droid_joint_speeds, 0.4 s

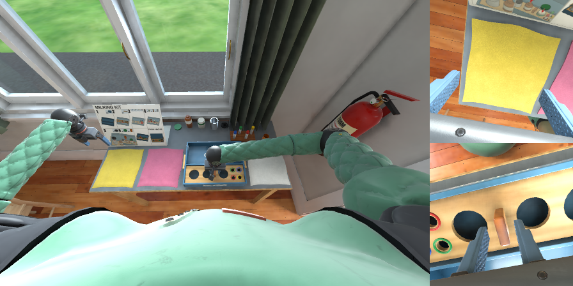R joints 52 31 -101 119 46 -81 -87, 442 1 93, 0 0 -100, -2 100 0, 36. L joints -10 60 5 104 60 -91 10, 563 665 212, 0 0 -100, 0 -100 0, 110. Torso joints 885. Base. Head 0 57. Camera 130 5 901, 54 0 -84, 0 -100 0

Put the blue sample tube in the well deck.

[0.01, 0.07, 0.20, 0.08, 0.16, -0.13, 0.38, 0.68, 0.00, 0.00, 0.00, 0.00, 0.00, 0.00, 0.00, 0.00, 0.000, 0.000, 0.000, 0.000, 0.00, 0.00]
